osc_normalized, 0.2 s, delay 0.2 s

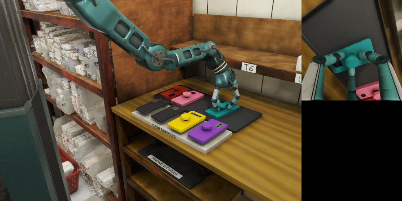R 605 160 32, 0 0 -100, -87 49 0, 43, tips 0 -30 152, 26 15 152, -26 15 152. Base. Camera 149 -747 529, 15 89 -42, 98 -19 -6

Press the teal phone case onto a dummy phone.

[0.000, 0.000, -0.003, 0.000, 0.000, 0.000, 0.56, 0.000, 0.011, 0.000, -0.008, -0.005, 0.000, 0.013, -0.004, 0.000, 0.000, 0.000, 0.000]
